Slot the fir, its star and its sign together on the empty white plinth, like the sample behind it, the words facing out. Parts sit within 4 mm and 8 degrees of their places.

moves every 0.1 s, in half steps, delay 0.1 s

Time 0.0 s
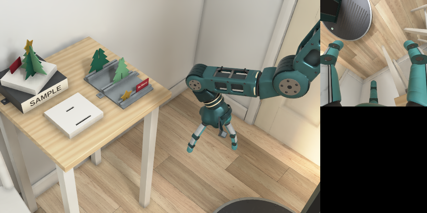C545 R557749462500600500407500537148t500416653i573542653m427542653e596665444

hold
B503500495
B511500482
B521499465
B530499449
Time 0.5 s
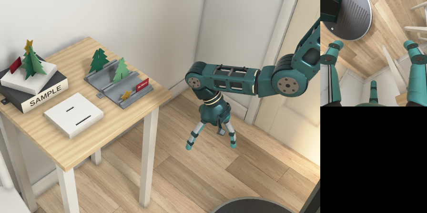C545 R556748465500600500409499541148t500416653i573542653m427542653e594665446

B536498440
R496502505 B540498434
B540498435
R504500502 B536498440
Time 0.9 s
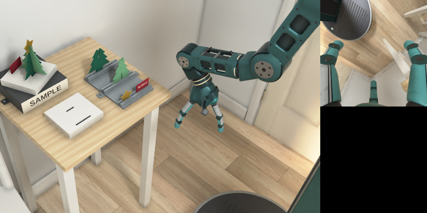C545 R549749486500600500418500557148t500416653i573542653m427542653e585665459

B529498450
R503498497 B520499466
B510499485
hold
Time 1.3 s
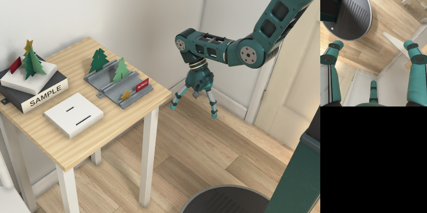C545 R547749502500600500426500567148t500416653i573542653m427542653e578665471

hold
hold
R498500499
hold
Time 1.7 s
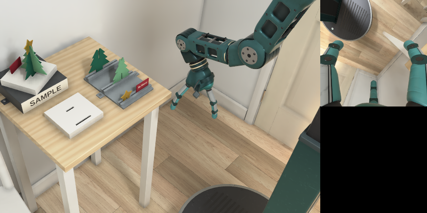C545 R547749501500600500426500567148t500416653i573542653m427542653e578665472

hold
hold
hold
R501494498505500504500t500501500i499500500m501500500 B500500500
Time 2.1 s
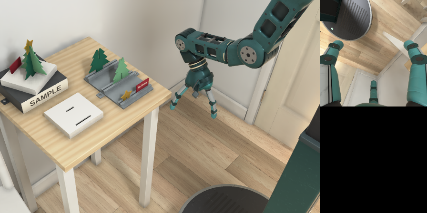C545 R547749502500600500426500567148t500416653i573542653m427542653e578665472

R503488497509500510500t500507500i494497500m506497500
R506478496513500515500t500512500i490494500m510494500
R507470494516500518500t500511500i490494500m510494500
R508470492518500519500t500508500i491495500m509495500
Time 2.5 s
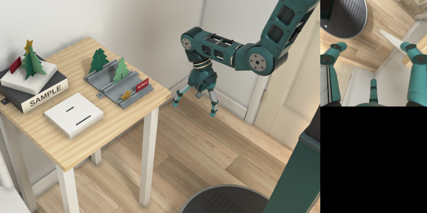C545 R547745501492599508426489567132t500426653i564537653m436537653e583666466

R505472493520498520500t500505500i491495500m509495500
R502460496521490518500t500505500i491495500m509495500
R498448499520480515500t500506500i491495500m509495500
R491444505521468507500t500507500i491495500m509495500
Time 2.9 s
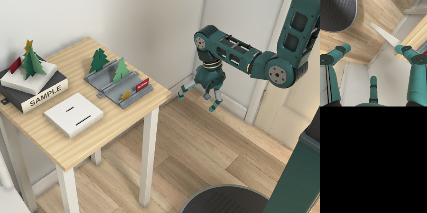C545 R548737501478595522426469560110t500434653i554531653m446531653e595667456

R483446510523456502500t500508500i490494500m510494500
R475452513521450496500t500508500i490494500m510494500
R470456513521450492500t500508500i490494500m510494500
R468458512520450489500t500508500i490494500m510494500
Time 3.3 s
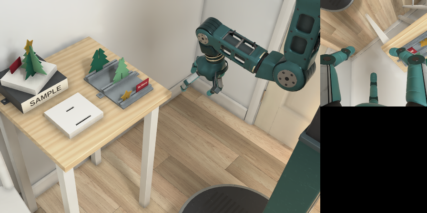C545 R544725503470591528411463526085t500444653i542524653m458524653e599666453

R469460510516450488500t500508500i495497500m505497500
R467464510515450487500t500510500i495497500m505497500
R463464510515450487500t500512500i496498500m504498500
R460466511514450484500t500501499i497499499m503499499
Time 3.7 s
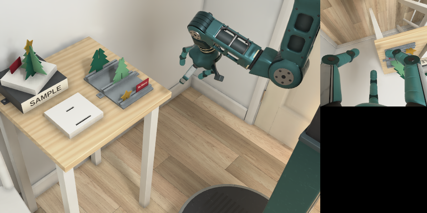C545 R536717505468591527405471486066t500455653i534520653m466520653e596667456

R458468510513450481500t500507498i489493497m511493497
R458470510507450479500t500504500i499499500m501499500
R459472508503450477500
R457474507500452476500t500502501
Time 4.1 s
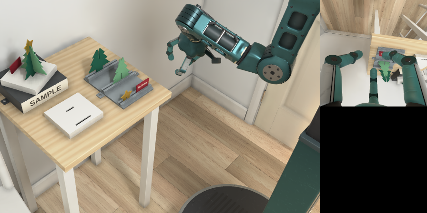C545 R528710508472594521414486450052t500462652i528516652m472516652e589667460

R458476506496452474500
R460480506492454473500
R461482505491454472500
R462482503490452474500
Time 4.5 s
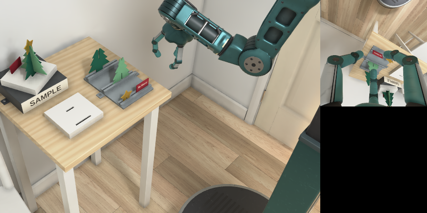C545 R519705509486599509436498423055t500464653i531518653m469518653e576665465

R462482501492450479500
R462484501495450487500
R463486499498448495500
R466488498501446498500
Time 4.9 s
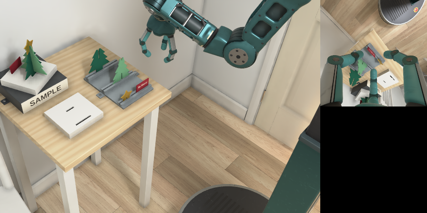C545 R511702509499600501469500405055t500464653i531518653m469518653e566662469

R469490497500444500500
R474492495500444500500
R478494495500446500500
R482496496500446500500
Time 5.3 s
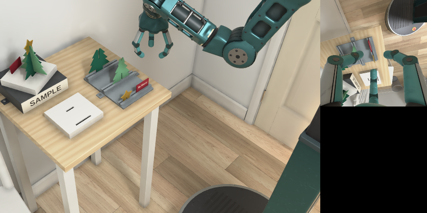C545 R505699509500600501511501401055t500464653i531518653m469518653e565662468

R486498496500446500500
R493500497500446500500
R497504497500446500500
R499504497499450502500
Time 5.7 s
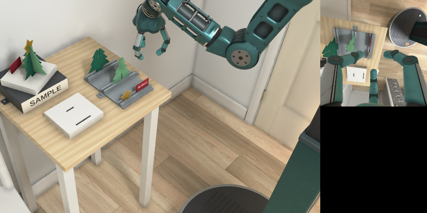C545 R502699508500600500550500413055t500464653i531518653m469518653e568663468

R500504500499458502500
R502504501500470500500
R500502500500482500500
hold
